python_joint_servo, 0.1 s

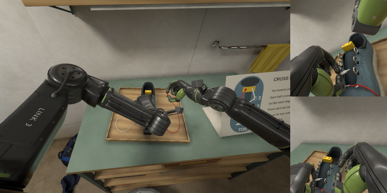R joints 47 52 -50 120 48 -45 74, 498 -88 186, 12 71 -70, 99 1 17, 3, tips 17 34 106, 18 60 108, 6 43 74, -10 40 66, -22 39 59. L joints 92 3 -118 104 33 -103 135, 505 10 98, 45 12 -88, -80 -37 -47, 0, tips 17 -37 107, 19 -53 108, 7 -45 63, -11 -43 56, -22 -41 52. Torso joints 381. Base. Camera 104 0 573, 71 2 -71, 2 -100 0
right.servo_j([0.817, 0.915, -0.877, 2.099, 0.846, -0.782, 1.299])
right.gripper.move(0.003)
right.move_thumb(0.017, 0.034, 0.106)
right.move_index(0.018, 0.060, 0.108)
right.move_middle(0.006, 0.043, 0.074)
right.move_ring(-0.010, 0.040, 0.066)
right.move_little(-0.022, 0.039, 0.059)
left.servo_j([1.605, 0.053, -2.068, 1.814, 0.577, -1.805, 2.350])
left.gripper.move(0.000)
left.move_thumb(0.017, -0.037, 0.107)
left.move_index(0.019, -0.053, 0.108)
left.move_middle(0.007, -0.045, 0.063)
left.move_ring(-0.011, -0.043, 0.056)
left.move_little(-0.022, -0.041, 0.052)
torso.move(0.381)
base.move(0.000, 0.000, 0.000)

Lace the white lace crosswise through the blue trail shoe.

right.servo_j([0.800, 0.915, -0.873, 2.098, 0.828, -0.760, 1.301])
right.gripper.move(0.002)
right.move_index(0.018, 0.060, 0.107)
right.move_middle(0.006, 0.043, 0.075)
right.move_little(-0.021, 0.039, 0.059)
left.servo_j([1.605, 0.057, -2.069, 1.816, 0.572, -1.798, 2.351])
left.move_thumb(0.019, -0.049, 0.100)
left.move_index(0.021, -0.042, 0.101)
left.move_middle(0.007, -0.045, 0.064)
